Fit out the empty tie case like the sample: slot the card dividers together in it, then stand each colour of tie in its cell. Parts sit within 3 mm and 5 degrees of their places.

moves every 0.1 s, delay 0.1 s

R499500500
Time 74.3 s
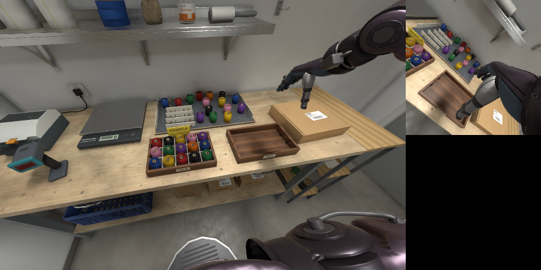C548 R566554339500600500473500596081t513490603i518589604m503590605r489590602l476588586e605520259

hold
Ri501500500r500491501l500498501
Rm501500500r500464495l502480506
Ri502500500m502500500r502447472l505455497
Rr502458456l506449473
Rr502482464l503470461
Rl502491469
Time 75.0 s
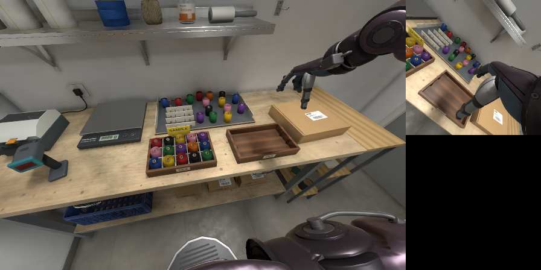C548 R566554339500600500473500596081t513490603i520589604m505590605r491536575l481541581e605520259

Rl500500489
Rr500501496l501500496
R498502500
R498508500r500500498e500509500
R499516500e500518500
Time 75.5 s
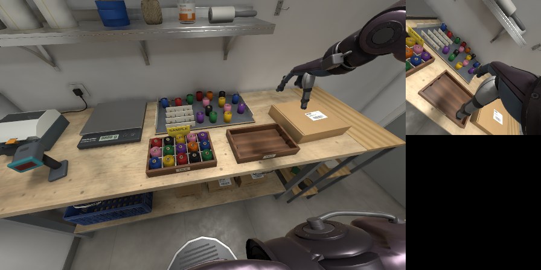C548 R566555339500600500473500596081t513489603i520589604m505590605r492534556l482532551e605520259

R499522500e501523500
R499524500e502523500
R499522499e501522500
R498520499e501522500
R498519500e500521500
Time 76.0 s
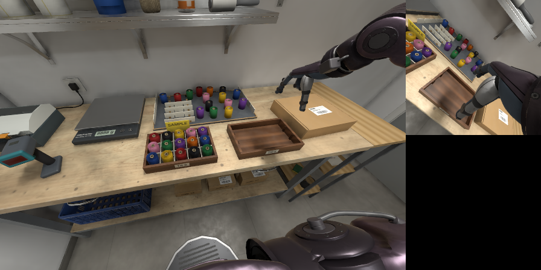C548 R566556339500600500473500596081t513489603i520589604m505590605r492533556l483532550e606521259

R499521500e500521500
R499520500e500522500
R499517500e500521500
R499513500e499517500
Re499509500
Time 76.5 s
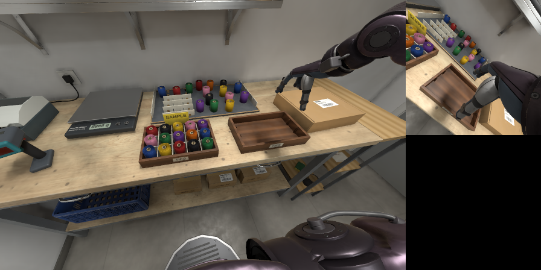C548 R566555339500600500473500596081t513489603i520589604m505590605r492533556l483532550e606520259

hold
hold
hold
hold
hold
B501499505
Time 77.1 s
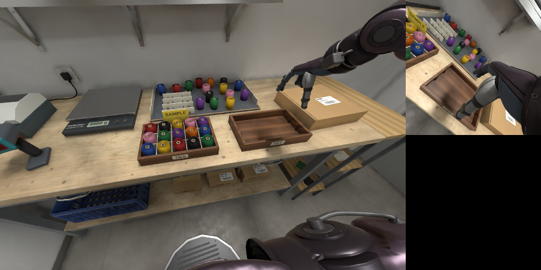C548 R566554339500600500473500596081t513489603i520589604m505590605r492533556l483532550e605520259

B503497514
B504495524
B506493534
B508491543
B510489550
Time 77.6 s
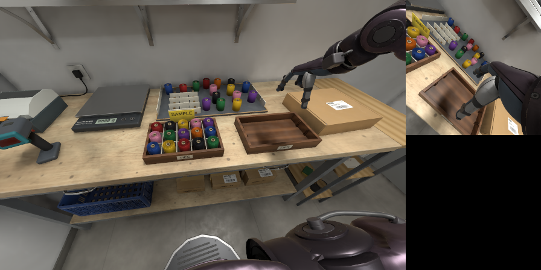C548 R566554339500600500473500596081t513489603i520589604m505590605r492533556l483532550e605520260

B511488558
B512487564
B514485571
B515485574
B515484578
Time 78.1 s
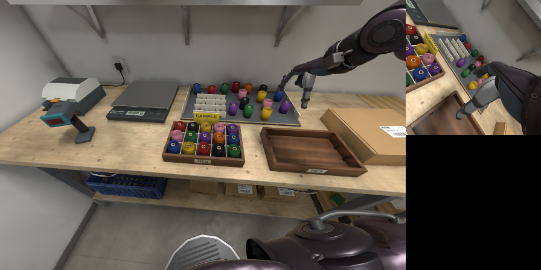C548 R566554339500600500473500596081t513489603i520589604m505590605r492533556l483532550e605520264

B515484579
B516484580
B516484580
B515484578
B515485575
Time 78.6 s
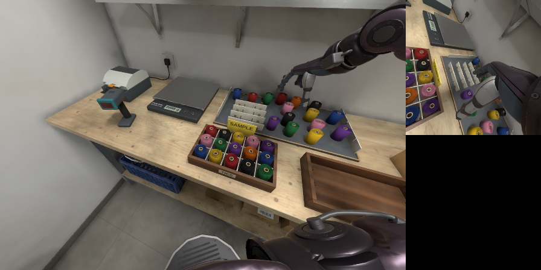C548 R566554339500600500473500596081t513489603i520589604m505590605r492533556l483532550e605520260

B514485570
B512487564
B511488557
B510489551
B508491542
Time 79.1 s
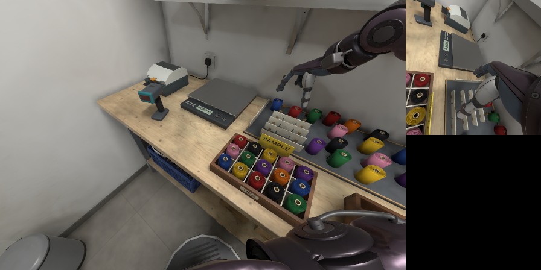C548 R566554339500600500473500596081t513489603i520589604m505590605r492533556l483532550e605520259

B506494533
B504495524
B502497514
hold
hold
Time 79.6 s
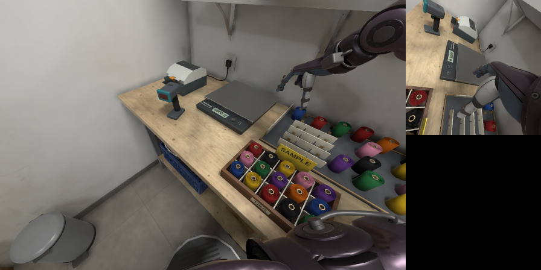C548 R566554339500600500473500596081t513489603i520589604m505590605r492533556l483532550e605520259

hold
hold
hold
R507505495501496500500t500508501i500490501m500492500
R515511488501492500500t500512501i500485501m500488500
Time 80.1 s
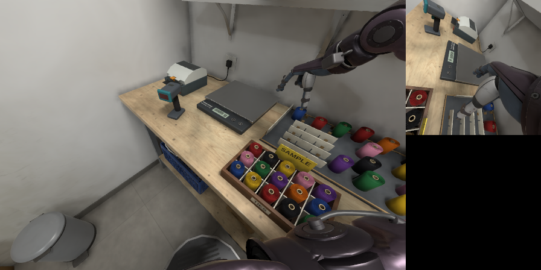C548 R566554339500600500473500596081t513489603i520589604m505590605r492533556l483532550e605520259

R523516482502488501500t500514501i500487500m500488500e513525477
R528520478502484501500t500512500i500489500m500488500e510519468
R530522476502483501500t500512500i500488500m500488500
R531523479502483501500t500513500i500488500m500488500
R529525494502484501500t500512500i500488500m500488500
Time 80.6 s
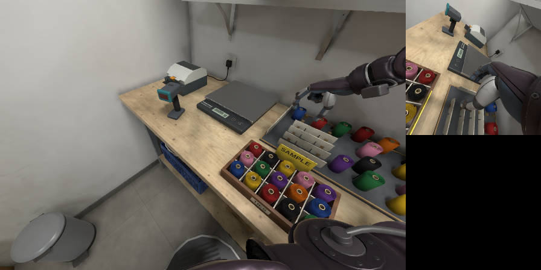C548 R579563330497600503451496587049t513508605i520568605m505571605r492533556l483532550e611531246

R526527512502486500500t500510500i500489500m500488500
R517525533501490500500t500509500i500495500m500495500
R508520547500494500500t500504500i500497500m500494500
R503518553500497499500m500498500
R502517555501498499500t500506498i500495499m500496499r500500499l500500499
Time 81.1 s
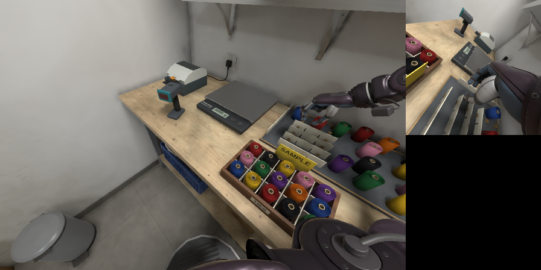C548 R590575337494600506434492575021t513523605i520555606m505557605r492533556l483532550e612542256

R502516554501498499500t500501500i500499500m500499500
R502516553t500506499i500497499m500497499
R501519550500499499500t500499500i500502500m500499500
R500522545500499500500t500499500l500500501e465511552
R499524531501499499500e474504534
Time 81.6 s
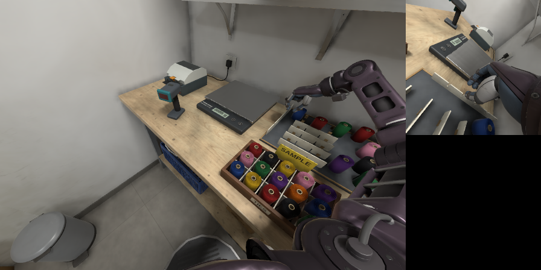C548 R592585368493600506430491571012t513528604i520551605m505553605r492533555l482532549e602559287

R500522516m500501500
R500517505
R500510501
R500505500500500500500
R499503499
